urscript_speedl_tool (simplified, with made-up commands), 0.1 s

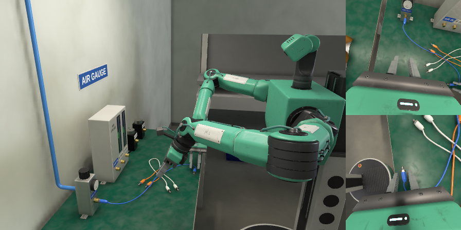R 115 702 1178, -8 85 -52, -99 0 16, 28. L -40 523 841, -52 85 10, 17 -1 99, 28. Camera 734, 0 34 94, 100 -1 0

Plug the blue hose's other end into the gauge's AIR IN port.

right: speedl(in_tool([-0.022, -0.001, 0.034, -0.03, 0.01, -0.02]), a=5)
right: rq_move(190)
left: speedl(in_tool([0.000, 0.000, 0.000, 0.00, 0.00, 0.00]), a=5)
left: rq_move(189)
